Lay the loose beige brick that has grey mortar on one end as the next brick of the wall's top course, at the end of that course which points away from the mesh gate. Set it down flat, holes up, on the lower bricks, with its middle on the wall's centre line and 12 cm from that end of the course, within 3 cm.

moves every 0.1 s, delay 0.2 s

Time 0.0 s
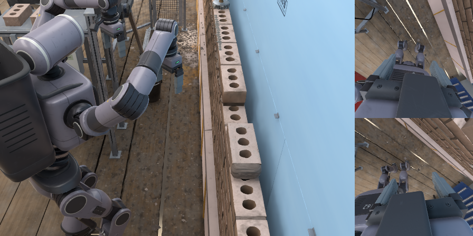C540 R486676502499600500569501428094e463643437 L429676565500600499569499427094e366637597

hold
R508503494500503500500
R520507485500509500500
R531511476500513500500
R538513471500514500500
R541514468500514500500
R542515467499513500500
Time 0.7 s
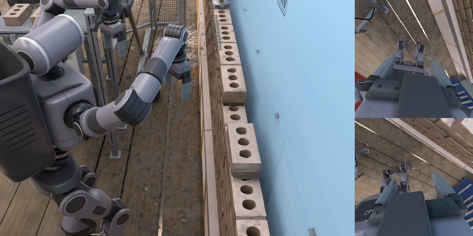C540 R497680494499600501557501418094e465649433 L429676565501600499569499427094e366637597

R542515467499513500500
R542515468499514499500
R542515468499514499500
R542515468499514499500
R542515468499514500500
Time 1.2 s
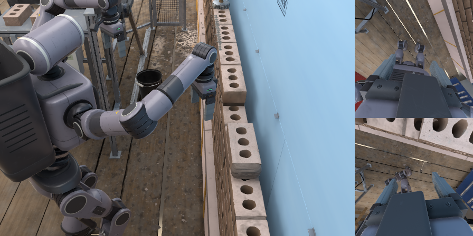C540 R519687477499600501535501406094e469656431 L429676565501600499569499427094e366637597

R541514469500513499500
R538512471500513499500
R533511474499514499500
R528509479499514499500
R524507483499514499500
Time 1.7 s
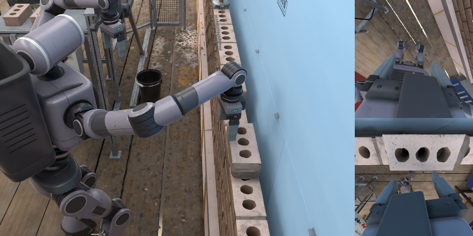C540 R539694461499600501511501401094e475658436 L430676565501600499569499427094e366637597

R516505488500510499500
R507502495
hold
hold
hold
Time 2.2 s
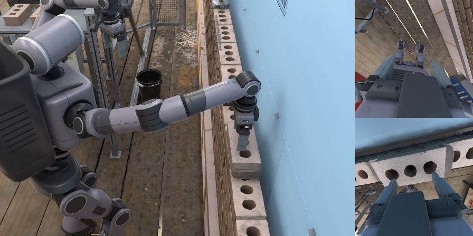C540 R546696456500600501497501400094e478659441 L429676565501600499569499427094e366637597

hold
R508501503
R515503505
R512509505
R505514502500499500500
R500517500
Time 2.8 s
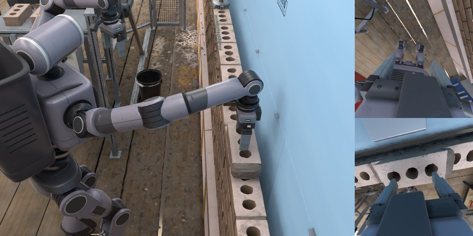C540 R550697458500600500498500400094e481660446 L430676565501600499569499427094e366637597

R500518500
R500516500
R500513500
R500507500
hold
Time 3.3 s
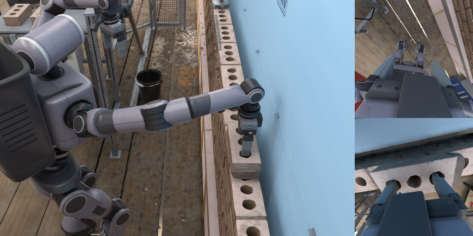C540 R550706458500600500498500400094e481663442 L430676565501600499569499427094e366637597

hold
hold
R500500500500500500460
R500500500500500500460
R500500500500500500460
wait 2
R500500500500500500490
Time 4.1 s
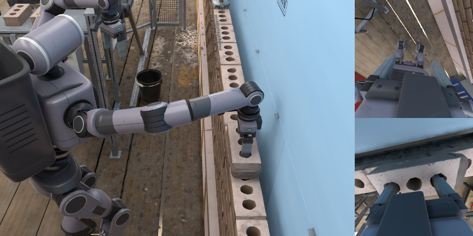C540 R550707458500600500498500400080e481663442 L429676565501600499569499427094e366637597

R500497500500500500490
R500492500500500500490
R500485500
R500477500
R499474502
R497475503
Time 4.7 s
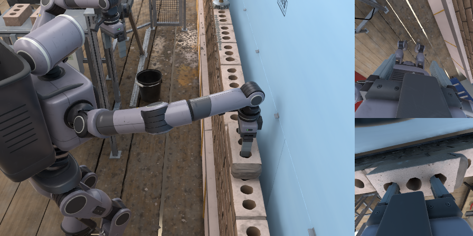C540 R551706457499600501498501400077e481662444 L430677565500600499569499427094e366637597

hold
hold
hold
hold
R498492500498500500500
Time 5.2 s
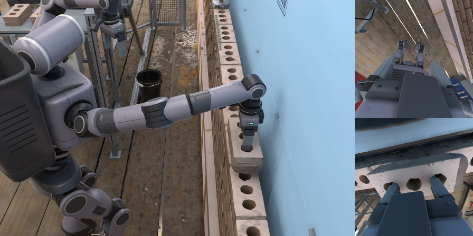C540 R551701458500600501498501400077e481661445 L430676565500600499569499427094e366637597

hold
hold
hold
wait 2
R496492501
hold
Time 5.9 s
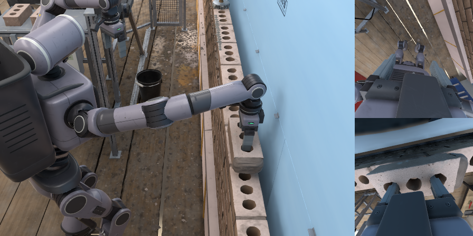C540 R551700458500600500498500400077e481660446 L430676565500600499569499427094e366637597

hold
hold
R498493503
R498493516
R498492531
R499492545499500499500
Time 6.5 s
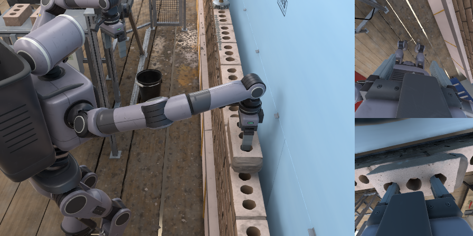C540 R551700458499600500498500400077e481660446 L430676565500600499569499427094e366637597

R499493552
R499494552
R499494547
R499495542
R499497536
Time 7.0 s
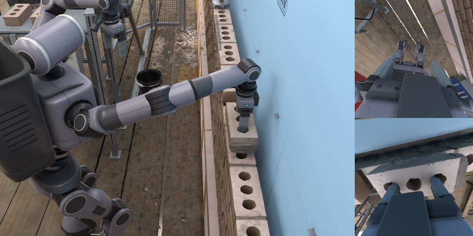C540 R551701482500600500498500400077e483658457 L430677565500600499569499427094e366637597

R499503526
R499508515
R498508506
R498505502
R498499500
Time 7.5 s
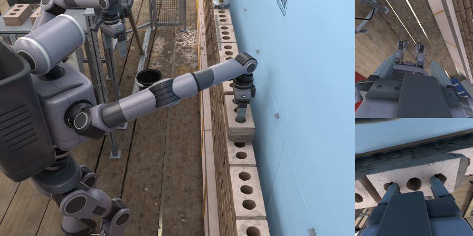C540 R551706497500600500498500400077e485659468 L430677565500600499569499427094e366637597

hold
hold
R498501500499500499517
hold
hold
R498501500499500501500
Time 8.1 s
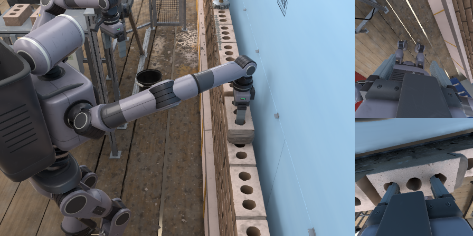C540 R551707497501600501498501400077e485660467 L430676565500600499569499427094e366637597

hold
hold
R500500499
R499493499
R500486500
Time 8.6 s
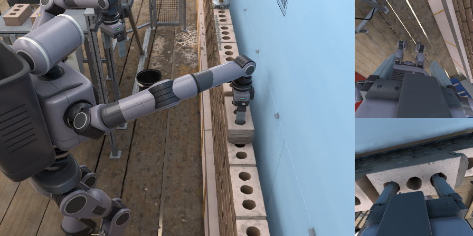C540 R551707497500600500498500400094e486660467 L430677565500600499569499427094e366637597

R500482500
R498482500
R488483498
R475485497
R463487496
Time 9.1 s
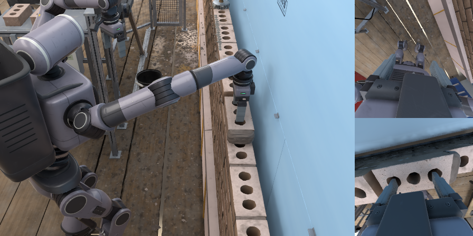C540 R550700497500600500498500400094e484657468 L430677565500600499569499427094e366637597

R458487496e481485457
R459487496
R463488496
R468491497
R475493498
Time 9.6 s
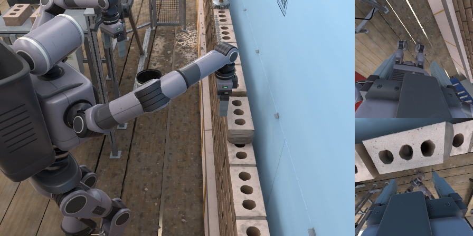C540 R531693495501600500498500400094e475649448 L430676565500600499569499427094e366637597

R486496499
hold
hold
R500500500500500500500
hold
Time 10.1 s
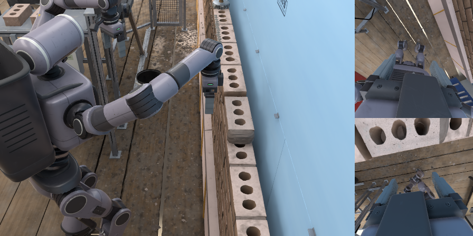C540 R522690494500600500498500400094e472649444 L429676565500600499569499427094e366637597

hold
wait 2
R501501500
R503501500
hold
R501500500
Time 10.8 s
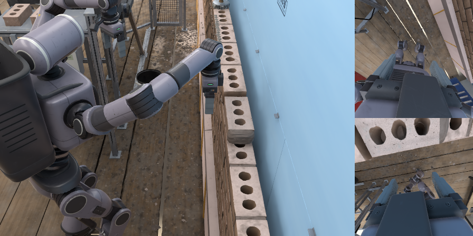C540 R522690494500600500498500400094e472649444 L429676565501600499569499427094e366637597

hold
hold
hold
hold
hold
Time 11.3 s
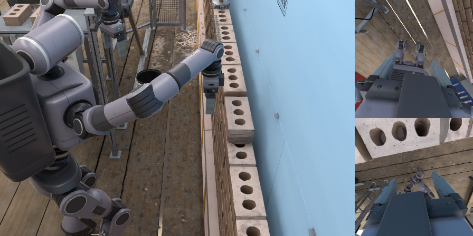C540 R523691494500600500498500400094e472649444 L429676565501600499569499427094e366637597

hold
hold
hold
hold
hold
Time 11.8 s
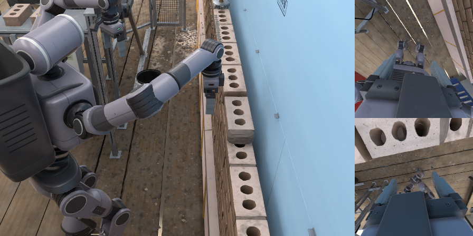C540 R523691494500600500498500400094e472649444 L429676565501600499569499427094e366637597

done
